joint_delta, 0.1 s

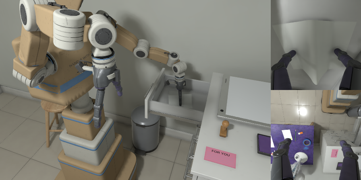R joints 153 3 147 68 73 77 132, 405 -370 1246, 0 0 -100, 0 100 0, 126, tips 0 -74 146, 0 74 147. L joints 44 19 -6 34 -46 -65 -39, 495 387 731, 10 2 -100, -25 97 0, 103, tips 0 57 146, 0 -62 147. Torso joints 524. Camera 677 -818 1691, -31 74 -60, 93 36 -3

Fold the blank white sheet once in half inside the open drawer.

R501501503499499503501500 L494499496496505504498497t500504500i500507502
